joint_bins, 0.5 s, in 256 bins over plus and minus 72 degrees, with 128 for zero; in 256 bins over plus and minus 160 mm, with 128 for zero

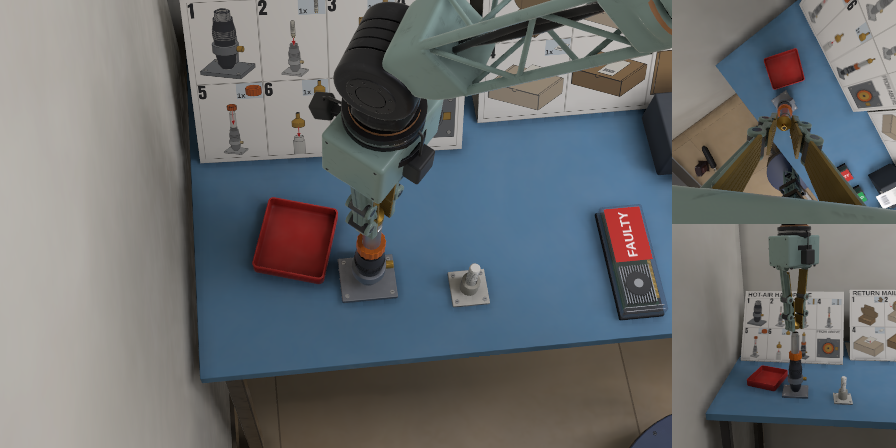R joints 30 35 103 0 42 -168, 682 -376 247, 0 0 -100, -67 -74 0, 26. Torso joints 148. Camera 792 142 1362, -5 -41 -91, -99 10 1

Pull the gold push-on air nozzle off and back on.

128 129 128 128 127 128 0 128
